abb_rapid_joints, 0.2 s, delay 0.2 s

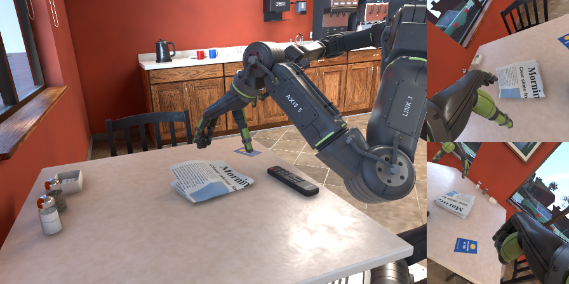R joints 77 43 -88 117 -138 37 -137, 472 -1 158, 23 28 -93, 60 71 37, 0, tips 21 44 80, 18 48 125, 6 44 75, -10 40 66, -22 39 60. L joints 8 42 19 125 49 -98 7, 406 373 145, -1 0 -100, -100 10 1, 96, tips 16 11 123, 21 -104 124, 4 -105 125, -13 -105 122, -28 -104 103. Torso joints 364. Camera 108 993 393, 45 -83 -33, -89 -45 -6
T_ROB_R: MoveAbsJ [76.5,42.6,-88.2,117.5,-137.8,37.5,-136.7], vmax, fine, tool0;
T_ROB_R: g_MoveTo 0.0;
T_ROB_R: Set_thumb [21.1,44.2,80.4];
T_ROB_R: Set_index [17.6,47.9,124.6];
T_ROB_R: Set_middle [6.1,43.6,74.7];
T_ROB_R: Set_ring [-9.8,39.9,66.5];
T_ROB_R: Set_little [-22.2,38.8,59.6];
T_ROB_L: MoveAbsJ [7.6,42.1,19.1,124.5,49.5,-97.9,6.7], vmax, fine, tool0;
T_ROB_L: g_MoveTo 96.0;
T_ROB_L: Set_thumb [15.5,11.0,123.4];
T_ROB_L: Set_index [21.1,-104.3,124.5];
T_ROB_L: Set_middle [4.1,-104.9,125.5];
T_ROB_L: Set_ring [-12.7,-105.3,121.7];
T_ROB_L: Set_little [-28.2,-103.5,102.6];
Set_torso [364.3];

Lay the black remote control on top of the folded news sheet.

T_ROB_R: MoveAbsJ [76.5,42.6,-88.2,117.4,-137.8,37.5,-136.8], vmax, fine, tool0;
T_ROB_R: Set_thumb [21.3,45.0,81.1];
T_ROB_R: Set_index [17.2,48.8,124.5];
T_ROB_R: Set_middle [6.0,43.0,74.2];
T_ROB_R: Set_ring [-9.7,39.9,66.4];
T_ROB_R: Set_little [-22.2,38.8,59.5];
T_ROB_L: MoveAbsJ [5.6,43.5,21.2,123.2,62.1,-96.4,-7.7], vmax, fine, tool0;
T_ROB_L: Set_thumb [15.5,10.1,124.2];
T_ROB_L: Set_index [21.1,-103.3,125.0];
T_ROB_L: Set_middle [4.1,-103.7,125.5];
T_ROB_L: Set_ring [-12.7,-103.8,121.7];
T_ROB_L: Set_little [-28.3,-102.4,103.8];
